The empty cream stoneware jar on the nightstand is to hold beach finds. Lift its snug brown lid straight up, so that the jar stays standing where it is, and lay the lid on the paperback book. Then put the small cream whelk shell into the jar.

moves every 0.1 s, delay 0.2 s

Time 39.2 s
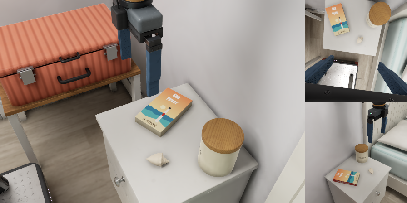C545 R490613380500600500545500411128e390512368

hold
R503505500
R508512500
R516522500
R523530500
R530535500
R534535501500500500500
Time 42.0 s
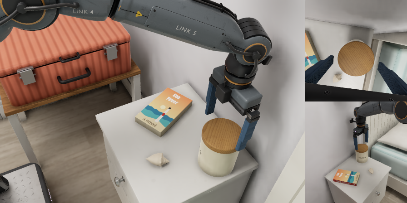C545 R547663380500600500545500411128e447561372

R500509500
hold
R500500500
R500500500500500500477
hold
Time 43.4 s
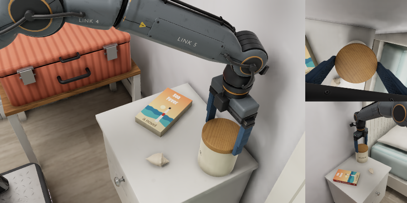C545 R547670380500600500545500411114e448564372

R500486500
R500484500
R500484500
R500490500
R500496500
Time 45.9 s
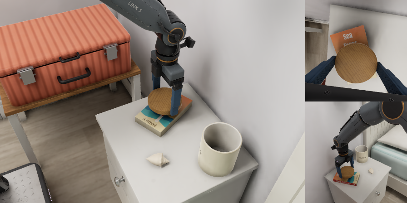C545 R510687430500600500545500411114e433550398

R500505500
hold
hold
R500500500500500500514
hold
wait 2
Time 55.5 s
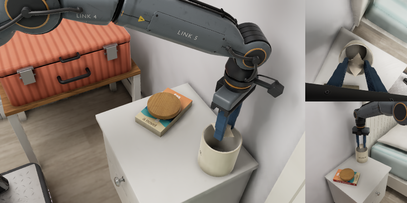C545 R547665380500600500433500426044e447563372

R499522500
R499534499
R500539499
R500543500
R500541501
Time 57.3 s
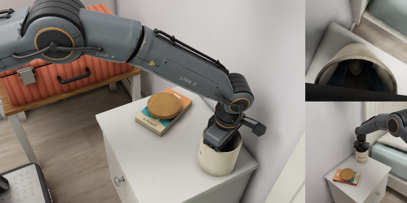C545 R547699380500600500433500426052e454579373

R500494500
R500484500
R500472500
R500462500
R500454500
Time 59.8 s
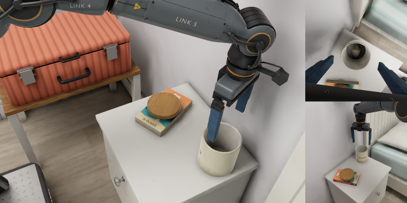C545 R547656380500600500433500426127e446559372

hold
hold
hold
hold
hold
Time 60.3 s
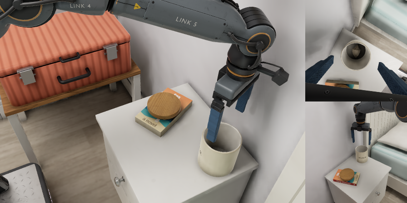C545 R547656380500600500433500426127e446559372

done
